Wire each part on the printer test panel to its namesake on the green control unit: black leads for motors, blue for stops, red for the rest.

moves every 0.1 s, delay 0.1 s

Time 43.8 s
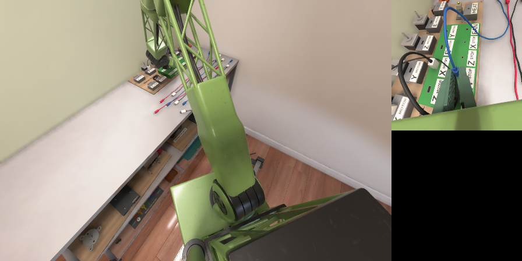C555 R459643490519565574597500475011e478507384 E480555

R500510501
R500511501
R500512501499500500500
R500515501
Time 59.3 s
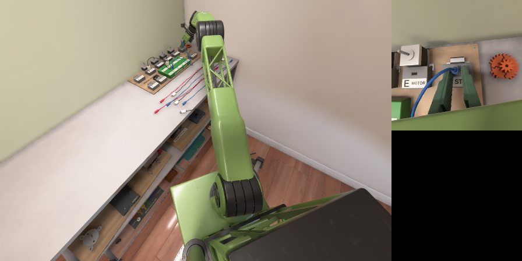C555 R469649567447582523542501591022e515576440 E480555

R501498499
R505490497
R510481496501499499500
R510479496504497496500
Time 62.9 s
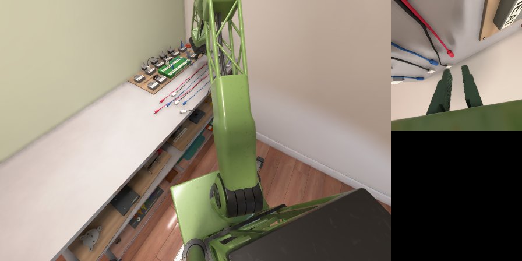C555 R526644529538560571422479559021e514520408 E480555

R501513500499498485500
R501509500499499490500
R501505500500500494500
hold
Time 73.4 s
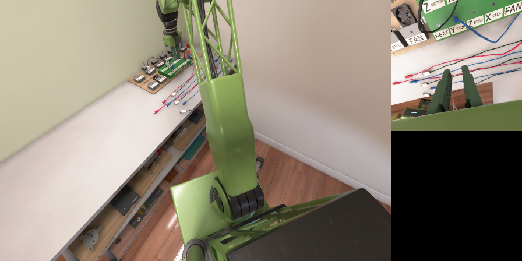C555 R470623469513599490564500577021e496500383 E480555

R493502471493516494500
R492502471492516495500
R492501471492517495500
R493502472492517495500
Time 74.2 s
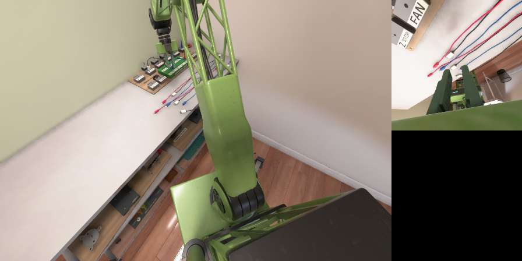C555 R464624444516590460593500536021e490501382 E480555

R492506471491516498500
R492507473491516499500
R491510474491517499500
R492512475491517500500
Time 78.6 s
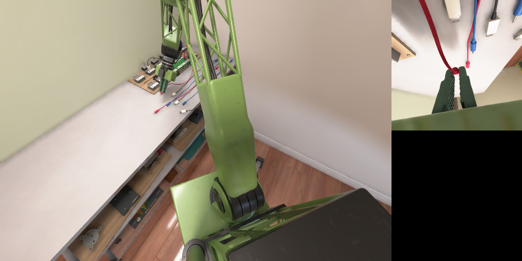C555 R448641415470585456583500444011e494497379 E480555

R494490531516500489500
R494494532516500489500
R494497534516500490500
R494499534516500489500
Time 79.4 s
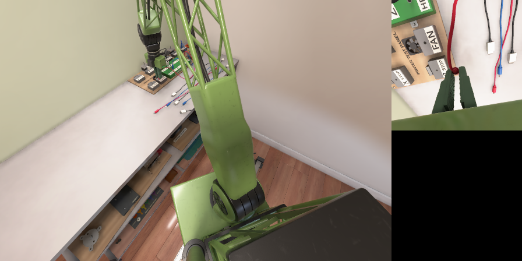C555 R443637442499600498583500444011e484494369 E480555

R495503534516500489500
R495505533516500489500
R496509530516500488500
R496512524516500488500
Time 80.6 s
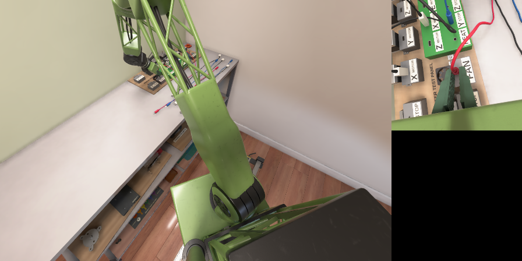C555 R440644464532582548583501444011e464505373 E480555

hold
R501502499
R502504499499501499500
R501505500
R500507500500500500500
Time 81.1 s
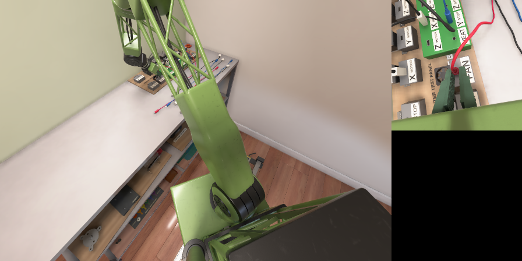C555 R440645464533582547582500443011e464506373 E480555

R501509500
R501511500
R501515500498500500500
R501516500
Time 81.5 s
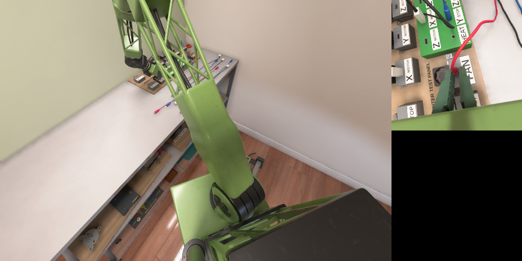C555 R440648464533582548582500443011e463507375 E480555

R501513500
R501512500498500501500
R501507500
R501501499499500500500
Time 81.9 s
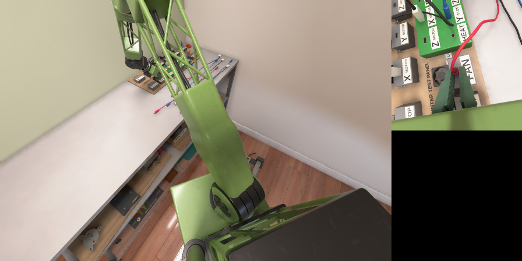C555 R440649464533581548582500443011e462508375 E480555

R501500499
hold
hold
R500500499499501500510
hold
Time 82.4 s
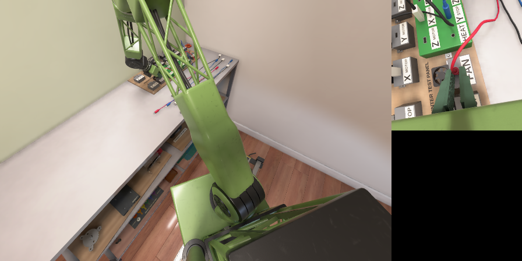C555 R440649464532582548583500444011e463508375 E480555

hold
hold
R499494498
R495485493
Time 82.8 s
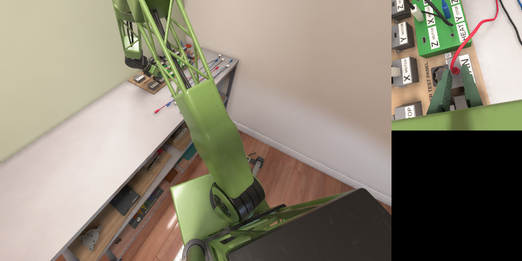C555 R440649464533582547582500443021e463508375 E480555

R494480490498500501505
R495482493493500504500
R498483495489500507500
R499480493487501510500
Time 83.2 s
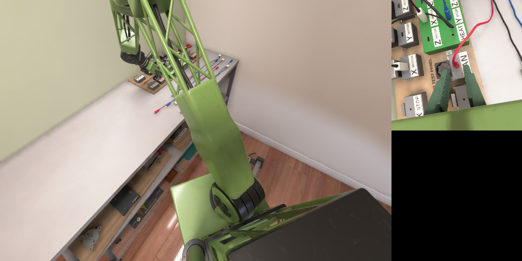C555 R438642461531585543582499443026e465503371 E480555

R501477490485501511500
R507478487484500511500
R513483486485500511500
R518487484485501511500
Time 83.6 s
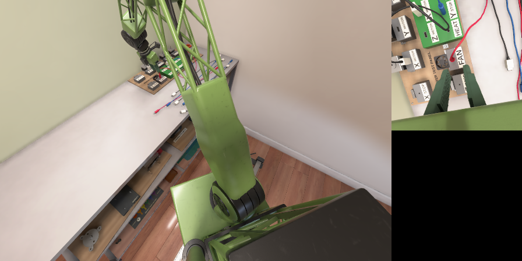C555 R438634457519595526582500442026e476496368 E480555

R521492484484501511500
R523496484484500511500
R524498483484500511500
R524500484484501511500
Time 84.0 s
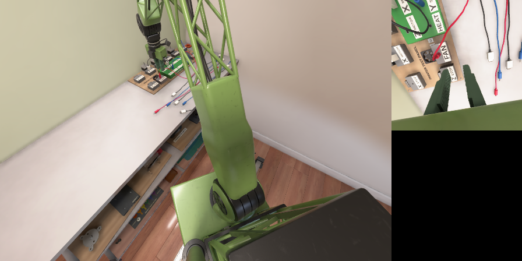C555 R447628450501600501581500442026e488492369 E480555

R525501484484501511500
R525503484485501510500
R524506485485501510500
R523509486484500511500
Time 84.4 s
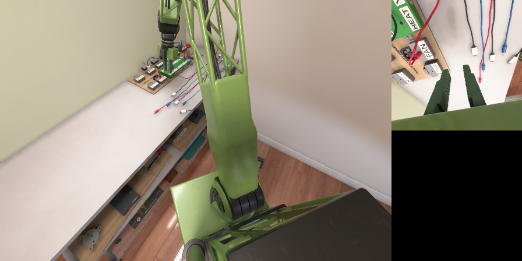C555 R458628443484596479581500441026e498492374 E480555

R521513487484500511500
R517517488485501511500
R513522491485501511500
R508525494485500511500
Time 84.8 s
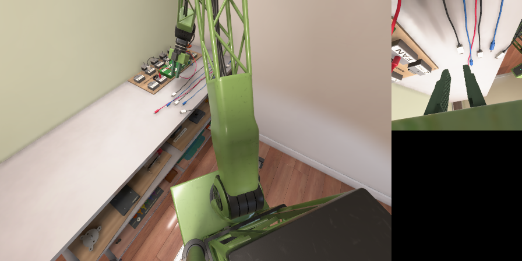C555 R467634437469585458580500440026e507498384 E480555

R504525496485500511500
R501523497485501511500
R500520498485501510500
R499516499486500510500
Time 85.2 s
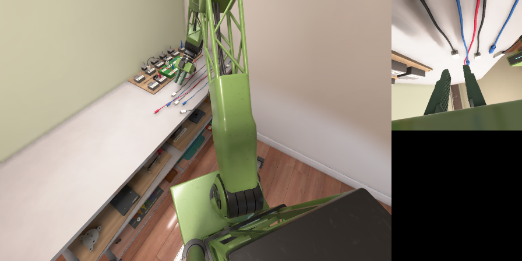C555 R469644435455567441580500439026e511512400 E480555

R499511499489500508500
R500507499493500505500
R500502499497500503500
R500502500
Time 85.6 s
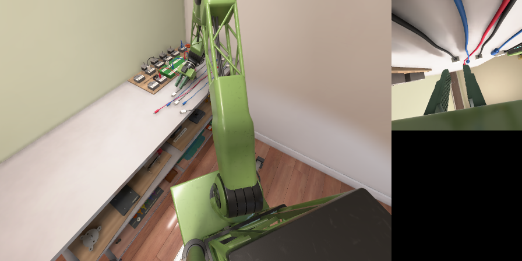C555 R469649434448551431580500439026e513524411 E480555

hold
hold
hold
R494501493
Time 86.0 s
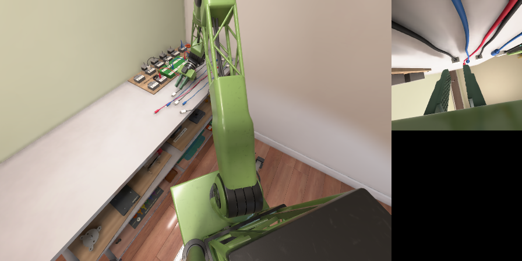C555 R469650434447550431579500439026e513524411 E480555

R489504485500499500500
R486505482500498500500
R487506484
R491508488500499500500
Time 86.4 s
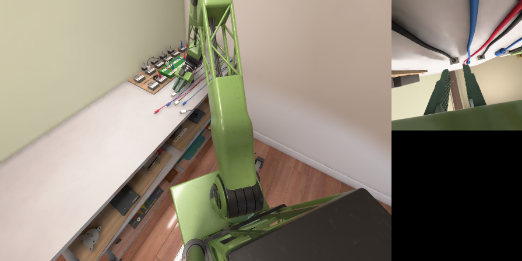C555 R464652428449550430580500441026e509524410 E480555

R496511493
R498510497
R499506499
R500503500
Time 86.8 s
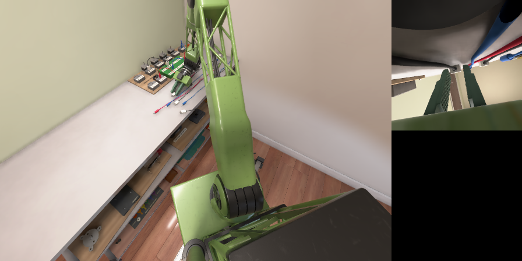C555 R462655425449550430581500441026e507525411 E480555

hold
R500500500500500500490
R500500500500500500490
R500500500500500500490
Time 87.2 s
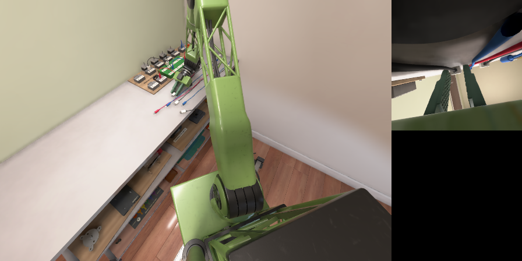C555 R462656426449550430581500441024e507526411 E480555

R500500500500500500481
hold
hold
R500499500501499499500
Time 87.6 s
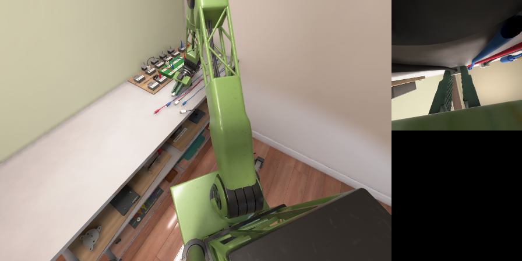C555 R462656426449550430581500441017e507526411 E480555

R500492500503496497500
R501483500506492496500
R501475501509489495500
R501471502511488494500
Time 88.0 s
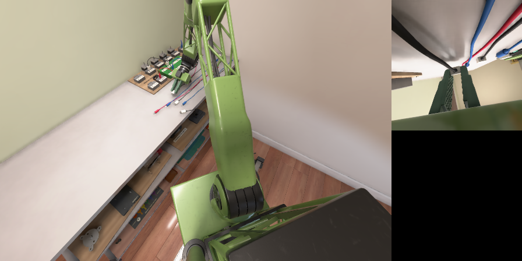C555 R462651426457556429585500448017e505522408 E480555

R500467503512487494500
R499465507512487494500
R497468512512487495500
R494471518512486496500
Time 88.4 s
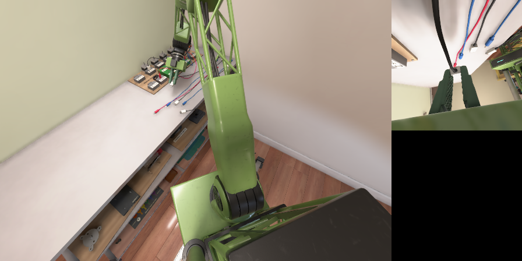C555 R462636428476572435594500465017e501509395 E480555

R491476524512486497500
R489481528512487497500
R488487531513487498500
R486490533513487499500
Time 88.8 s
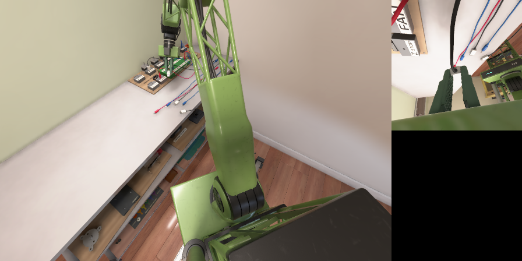C555 R458626439492584446599500486017e495504387 E480555

R486493534513487499500
R486496535513487500500
R486497536513487501500
R486498536514487501500
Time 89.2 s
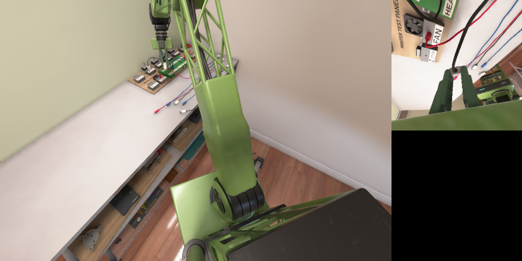C555 R452623454502593462600500506017e490505387 E480555

R485500535514487502500
R485500535513487503500
R486501536513487503500
R485503536513487504500
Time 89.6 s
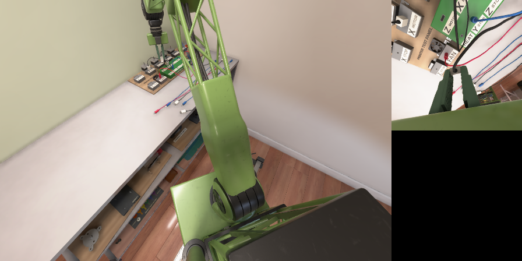C555 R446623470505598482597500526017e485507387 E480555

R484503536513487505500
R485504536513487506500
R484505536512487506500
R484507535512487506500
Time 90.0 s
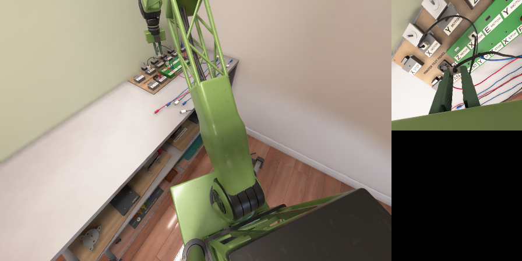C555 R439624486499600501590500544017e483510390 E480555

R484510535512487507500
R485512533511487508500
R487518530511487509500
R488524526511487509500
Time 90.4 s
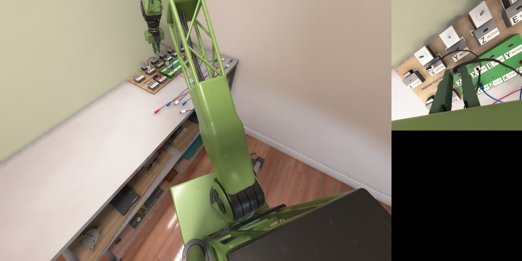C555 R432628501487598516579500562017e482515394 E480555

R492527518510487510500
R495529509509487510500
R498525504508488510500
R499520501507489509500
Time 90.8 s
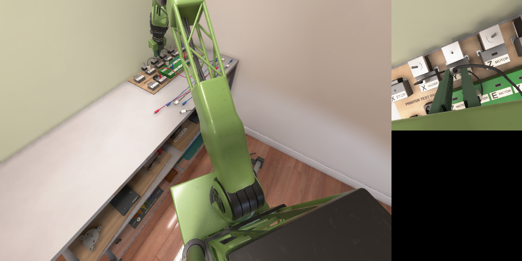C555 R428639507470592526565500576017e484520400 E480555

R501513501505492507500
R500507500503496504500
hold
R500501500
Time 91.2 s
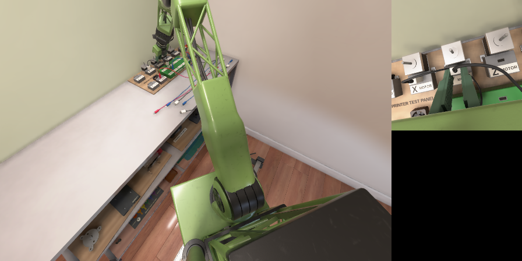C555 R428644508459587528557500582017e487521402 E480555

hold
hold
hold
R500497506500499500500
R501496512501499501500
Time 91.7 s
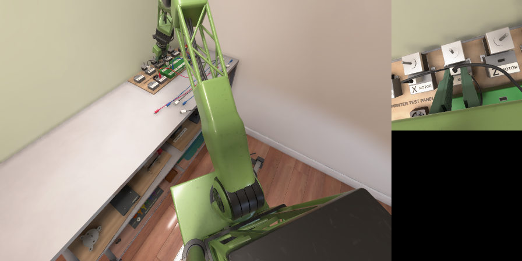C555 R428644508460587528557500582017e487522402 E480555

R501500510
R501505504
R500507501
R501506499
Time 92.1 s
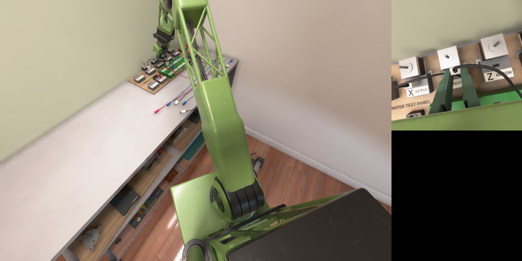C555 R429644512458586529557500582017e488524404 E480555

R504503495
R508501491
R510500489
R510500489
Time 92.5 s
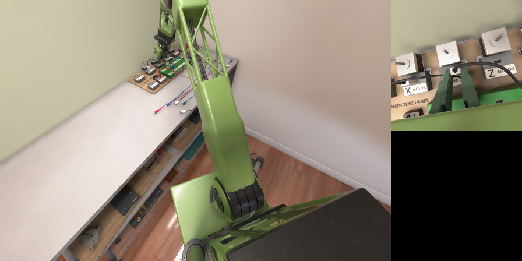C555 R430646510458586529557500582017e488523404 E480555

R509499489
R508499490
R499500497
R489500504
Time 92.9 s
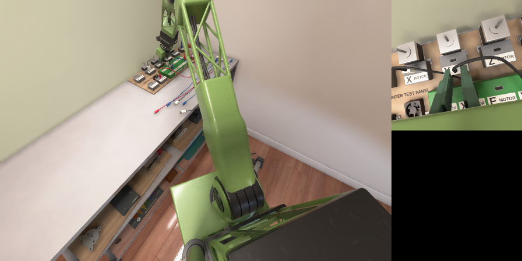C555 R434646505458586529557499582017e491519401 E480555

R484500507
R486499507
R492499504
R497499502
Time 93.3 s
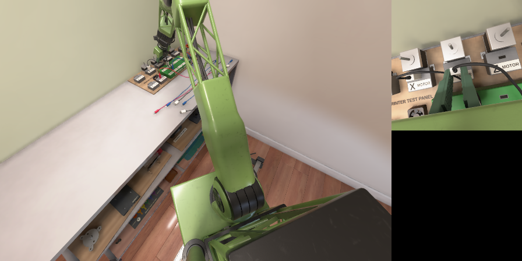C555 R429646507459586529557500582017e488522402 E480555

hold
hold
hold
hold
R507488488
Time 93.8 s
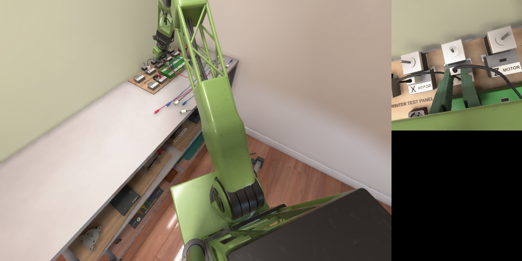C555 R428645508459586529557500582017e487522403 E480555

R512480478
R510493482
R503519494
R500520500
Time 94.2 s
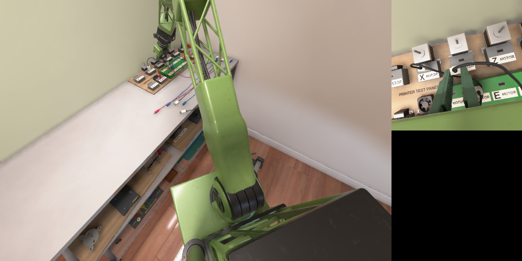C555 R432641502458586529557499582017e490515398 E480555

hold
hold
hold
hold
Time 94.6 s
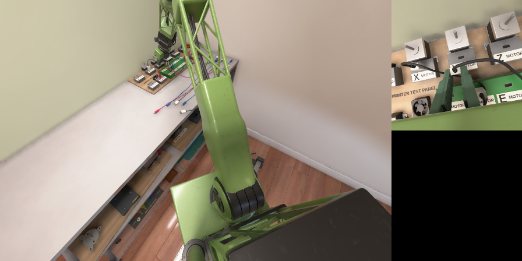C555 R432646501459586529557500582017e489517399 E480555

R500500500
R500497500
R500487500
R500478500
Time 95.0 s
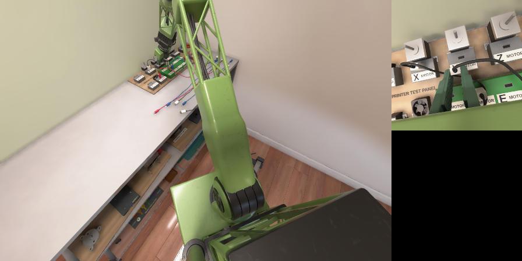C555 R432645501459586529557500582017e489517399 E480555

R500474500
R500478500
R500487500
hold
